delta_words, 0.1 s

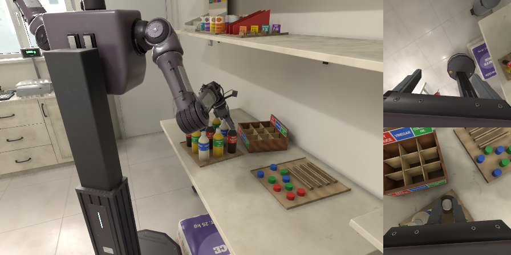R 181 496 1064, 48 88 -4, -9 0 -100, 21. L -519 141 1359, 0 100 0, 97 0 -26, 110. Base. Camera 647, -2 42 91, 100 4 0

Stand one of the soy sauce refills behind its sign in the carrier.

R right 3 up 11 away 3 tipaway 0 close 21 L right 0 tipaway 0 B500500500
